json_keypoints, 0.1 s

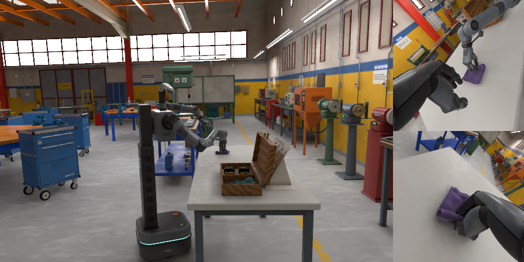R 587 26 818, -1 -2 -100, 38 93 -2, 0, tips 18 43 119, 25 60 123, 6 59 122, -13 41 63. L 528 272 995, 9 -15 -98, -49 85 -17, 34, tips 17 -22 124, 26 -72 124, 6 -72 124, -13 -40 67. Base. Camera -395 -2453 1429, 28 95 -15, 96 -29 -3
{"right": {"points": [588.3, 28.2, 937.8, 583.6, 16.6, 818.1, 591.2, 35.2, 817.6], "thumb": [17.9, 42.7, 119.3], "index": [24.7, 59.8, 122.7], "middle": [5.6, 58.7, 121.6], "ring": [-13.2, 40.8, 62.7]}, "left": {"points": [516.6, 289.7, 1113.3, 514.3, 294.8, 990.4, 540.9, 248.8, 999.8], "thumb": [17.1, -21.8, 123.5], "index": [25.9, -72.4, 124.2], "middle": [5.6, -72.2, 124.1], "ring": [-13.1, -40.2, 66.9]}, "base": [0.0, 0.0, 0.000]}

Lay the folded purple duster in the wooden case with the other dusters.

{"right": {"points": [588.2, 29.3, 938.5, 583.7, 17.7, 818.8, 591.2, 36.2, 818.4], "thumb": [19.1, 52.9, 115.0], "index": [23.7, 51.8, 120.7], "middle": [5.6, 53.8, 119.4], "ring": [-13.2, 40.8, 59.7]}, "left": {"points": [516.6, 289.7, 1113.3, 514.2, 294.9, 990.4, 541.0, 248.7, 999.8], "thumb": [17.2, -21.5, 123.5], "index": [25.4, -72.5, 124.2], "ring": [-13.3, -39.9, 66.3]}, "base": [0.3, 0.0, 0.000]}
